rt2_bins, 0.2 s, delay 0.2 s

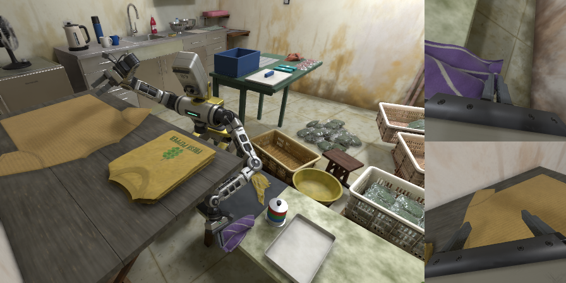R 515 -226 640, 81 -35 -46, -39 -92 1, 110. L 529 467 27, 36 46 -82, 93 -20 30, 7. Base. Camera 1018 773 1003, -68 -47 -56, -56 83 -2

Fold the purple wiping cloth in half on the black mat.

0 128 128 128 128 128 128 0 131 127 128 128 128 128 242 128 128 128
